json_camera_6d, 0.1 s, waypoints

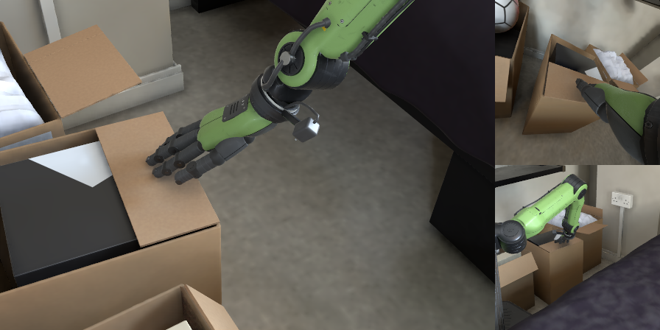R -25 22 857, 3 71 70, -99 -5 9, 30, tips 56 104 74, 26 142 99, 4 156 99, -17 144 98. Camera 959, 2 -72 -70
{"arm": {"position": [-0.025, 0.022, 0.857], "rotation": [-0.103, 0.702, -0.704, -0.994, -0.053, 0.093], "gripper": 0.030, "thumb": [0.056, 0.104, 0.074], "index": [0.026, 0.142, 0.099], "middle": [0.004, 0.156, 0.099], "ring": [-0.017, 0.144, 0.098]}}

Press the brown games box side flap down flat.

{"arm": {"position": [-0.040, -0.017, 0.803], "rotation": [-0.036, 0.647, -0.762, -0.997, -0.081, -0.021], "gripper": 0.030, "thumb": [0.056, 0.104, 0.074], "index": [0.027, 0.143, 0.097], "middle": [0.004, 0.153, 0.102], "ring": [-0.017, 0.144, 0.097]}}
